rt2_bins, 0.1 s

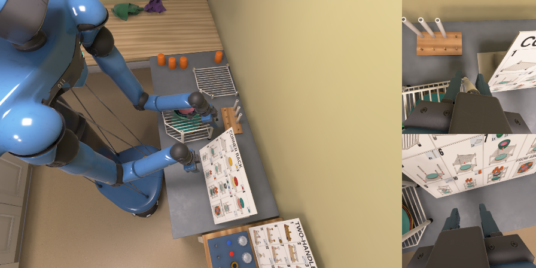R 492 -106 983, 33 6 -94, 18 -98 0, 44. L 580 136 1005, 50 -1 -87, 0 -100 0, 32. Base. Camera 464 -427 1997, 4 44 -90, 100 6 7

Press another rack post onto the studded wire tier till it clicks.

0 128 128 128 128 128 128 136 128 128 142 128 128 128 168 128 128 128
